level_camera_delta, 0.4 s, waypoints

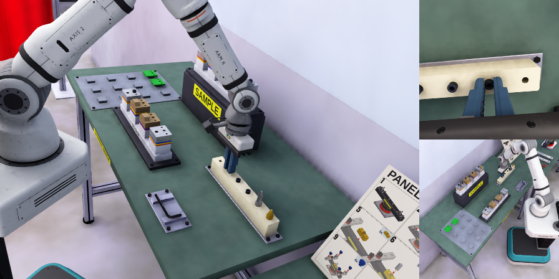R 139 634 872, 0 100 0, -47 0 88, 12. Base. Camera 691, 7 53 84, 99 -13 0

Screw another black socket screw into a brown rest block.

R500480500500500500488 B500500500
